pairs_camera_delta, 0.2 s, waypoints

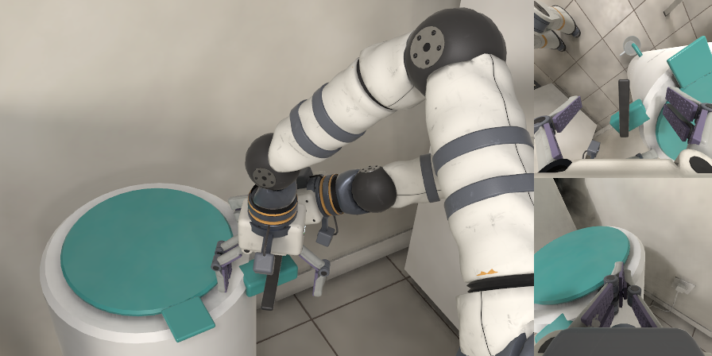R -40 48 1136, -87 14 47, 36 -48 80, 0. L 6 154 986, -1 75 66, -99 -10 10, 120. Camera 1449, 1 -75 -66

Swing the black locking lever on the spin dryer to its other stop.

R: position x=+0 y=+5 z=+5 rotation rx=-0.1 ry=+0.7 rz=-0.5 | L: position x=-1 y=+8 z=+2 rotation rx=+0.4 ry=+0.3 rz=+0.1 grip=-40
